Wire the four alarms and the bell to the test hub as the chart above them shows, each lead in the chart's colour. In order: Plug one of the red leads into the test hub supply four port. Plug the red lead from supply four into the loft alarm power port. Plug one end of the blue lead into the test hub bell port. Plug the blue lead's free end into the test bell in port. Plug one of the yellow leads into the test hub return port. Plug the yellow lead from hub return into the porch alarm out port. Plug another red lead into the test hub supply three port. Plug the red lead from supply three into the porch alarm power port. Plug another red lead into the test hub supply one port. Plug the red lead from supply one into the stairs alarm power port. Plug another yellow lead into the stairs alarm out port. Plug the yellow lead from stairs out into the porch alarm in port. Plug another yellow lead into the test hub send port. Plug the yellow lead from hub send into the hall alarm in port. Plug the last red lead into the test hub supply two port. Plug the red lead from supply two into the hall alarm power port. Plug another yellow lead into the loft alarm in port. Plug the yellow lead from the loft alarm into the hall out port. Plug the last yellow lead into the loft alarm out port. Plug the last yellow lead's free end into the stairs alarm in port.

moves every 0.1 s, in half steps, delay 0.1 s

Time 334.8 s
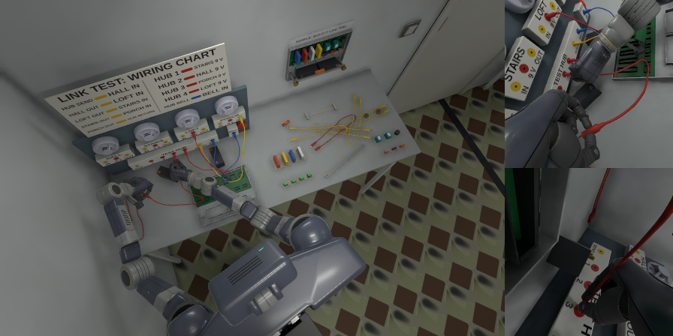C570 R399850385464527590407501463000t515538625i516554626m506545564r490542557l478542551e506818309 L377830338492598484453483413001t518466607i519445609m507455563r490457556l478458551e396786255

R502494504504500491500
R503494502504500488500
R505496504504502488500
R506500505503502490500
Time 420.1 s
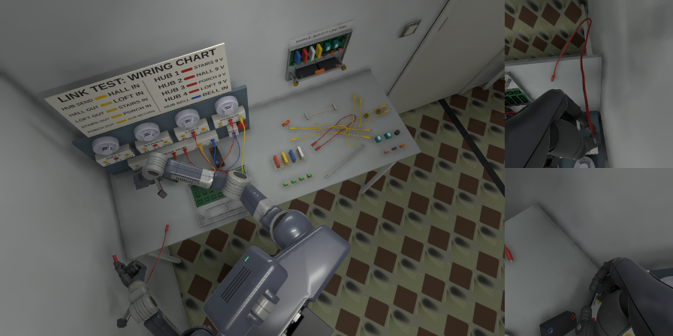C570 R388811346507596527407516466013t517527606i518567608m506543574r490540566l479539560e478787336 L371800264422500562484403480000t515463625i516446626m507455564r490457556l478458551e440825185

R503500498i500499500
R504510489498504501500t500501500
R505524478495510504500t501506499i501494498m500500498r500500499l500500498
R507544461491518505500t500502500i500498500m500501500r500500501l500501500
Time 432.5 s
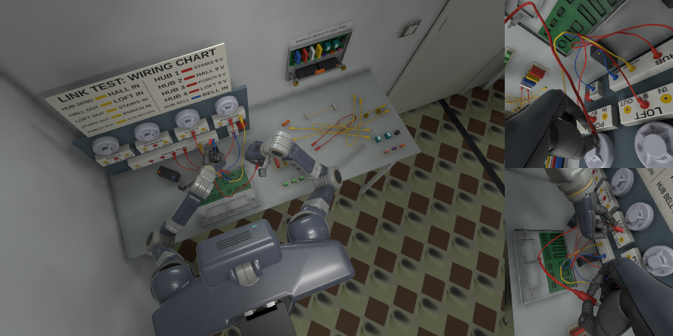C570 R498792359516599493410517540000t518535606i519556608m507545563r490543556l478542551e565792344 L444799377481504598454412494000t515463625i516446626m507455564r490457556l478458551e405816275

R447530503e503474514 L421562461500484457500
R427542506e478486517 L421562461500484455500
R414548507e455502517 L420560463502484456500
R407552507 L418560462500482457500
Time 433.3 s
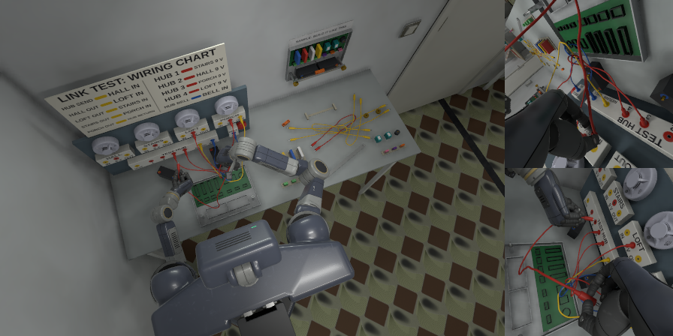C570 R467810362517598492410518540000t518535606i519556608m507545563r490543556l478542551e550790349 L410825361466521592413456477000t515463625i516446626m507455564r490457556l478458551e429830244

R407552507 L420560463500484457500
R407554507 L421558465500484457500
R412552507 L429552479499486463500
R419546505 L438542500499488474500
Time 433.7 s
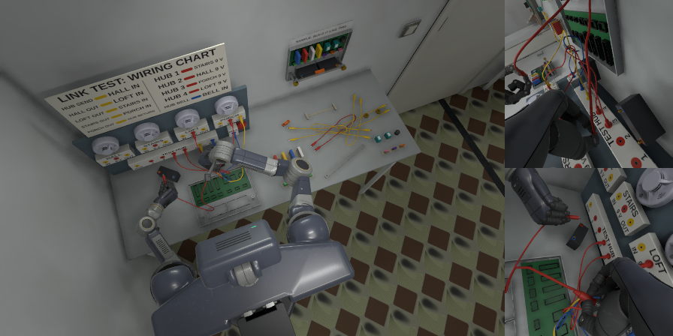C570 R444823365517598493410518540000t518535606i519556608m507545563r490543556l478542551e531791350 L389841353464534587407490465000t515463625i516446626m507455564r490457556l478458551e430830243

R438534504 L453528527499494485500
R463522503t501511495i503487490 L468516550500498494500
R485510501 L477510560
L481506559
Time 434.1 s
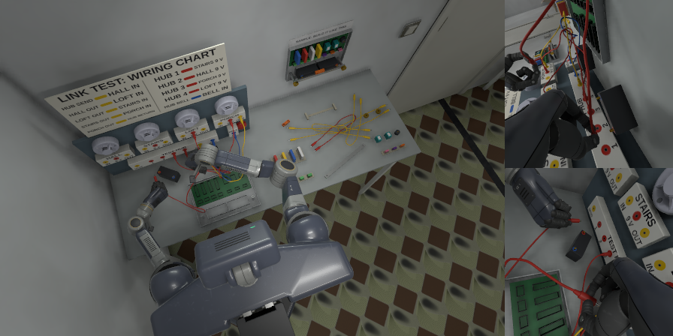C570 R431830366517598493410518540000t518535606i519556608m507545563r490543556l478542551e523791349 L379847360464538585408500461000t515463625i516446626m507455564r490457556l478458551e416827247

L487502544
L494500528
L499500513
hold
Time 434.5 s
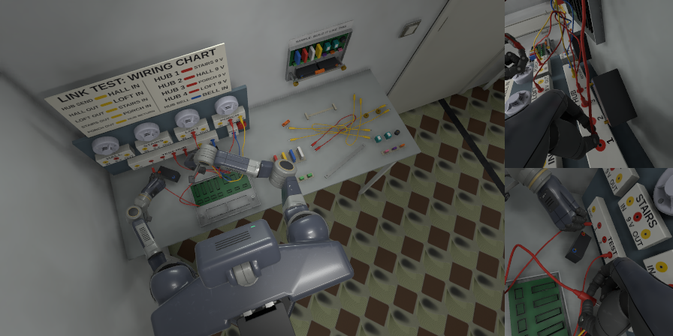C570 R431830366516598493410517540000t518535606i519556608m507545563r490543556l478542551e523791349 L376848369464538585408500461000t515463625i516446626m507455564r490457556l478458551e410824252

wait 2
L503498499
L504498500
R503500499
L504498500
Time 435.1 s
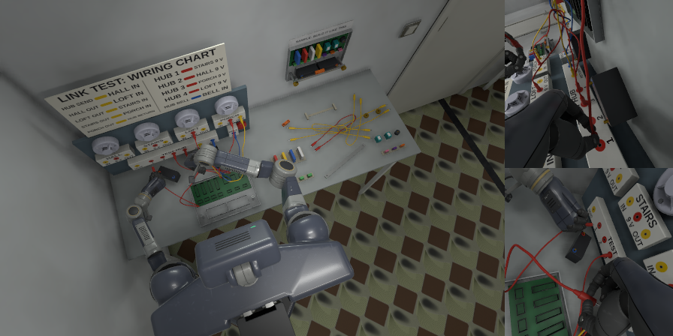C570 R431830366516598493410517540000t518535606i519556608m507545563r490543556l478542551e523791349 L376849369464538585408499461000t515463625i516446626m507455564r490457556l478458551e410824252

hold
hold
hold
hold
L499496502496500499500
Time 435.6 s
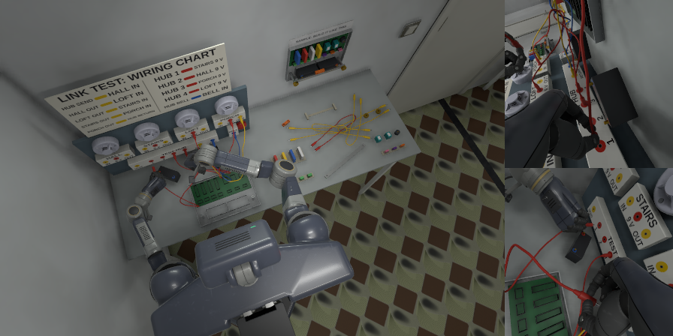C570 R431830366516598493410517540000t518535606i519556608m507545563r490543556l478542551e523791349 L376849370464538585408499461000t515463625i516446626m507455564r490457556l478458551e410824252

L496496509494498498500
L496496516491498496500e472486513
L495496518489498496500e466482517
L492496516493498497500
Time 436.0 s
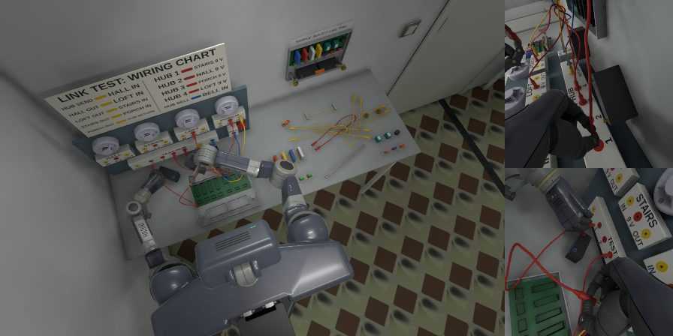C570 R432830366516598493410517540000t518535606i519556608m507545563r490543556l478542551e523792349 L375848372464543583408499460000t515463625i516446626m507455564r490457556l478458551e406823254

L497496514496498499500
L498496512498500499500
L498498510
L500498506
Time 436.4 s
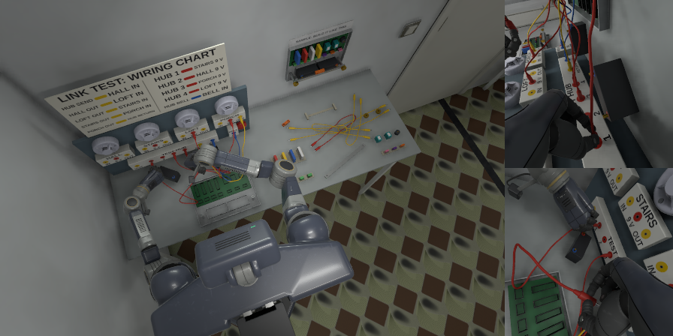C570 R431830366516598493410517540000t518535606i519556608m507545563r490543556l478542551e523792349 L374848376464547581408499460000t515463625i516446626m507455564r490457556l478458551e402820257

L499498504
hold
hold
hold
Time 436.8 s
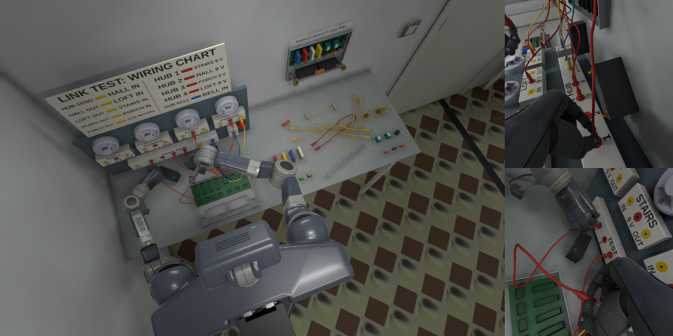C570 R432830366516598493410517540000t518535606i519556608m507545563r490543556l478542551e523792349 L374849376464547581408499460000t516463625i516446626m507455564r490457556l478458551e402820258

L500496504
L499496508
L496496511
L494496515
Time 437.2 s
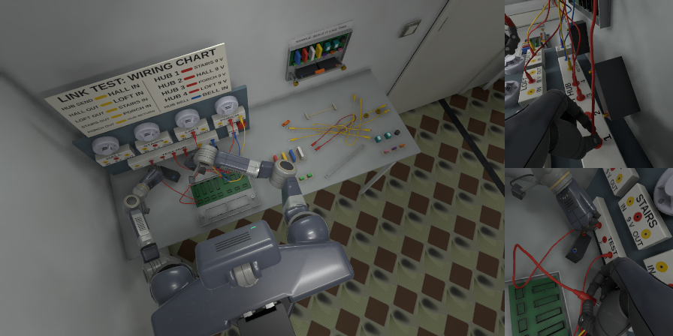C570 R432830366516598493410517540000t518535606i519556608m507545563r490543556l478542551e523792349 L374848377465547581408499460000t516464625i516446626m507455564r490457556l478458551e401819259

L493498517
R502500501 L490496520
L488496519m500500501r500501501l501500501
L492498516
